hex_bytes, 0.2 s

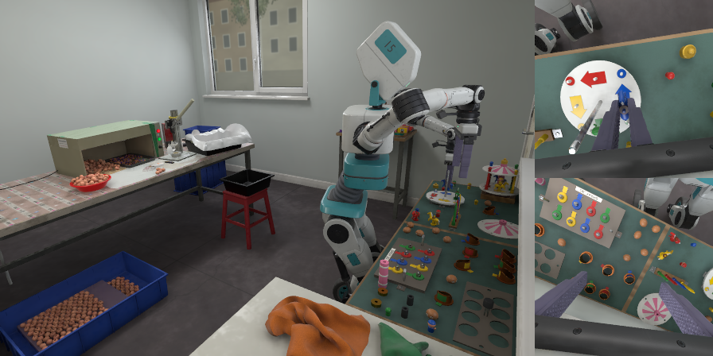R 672 380 1122, 0 100 0, 34 0 94, 128. L 887 609 1556, 0 100 0, 59 0 81, 15. Base. Camera 1448, -1 33 95, 100 4 0

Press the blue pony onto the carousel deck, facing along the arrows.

8008008008008008000008007FB825800800800FFF800800800
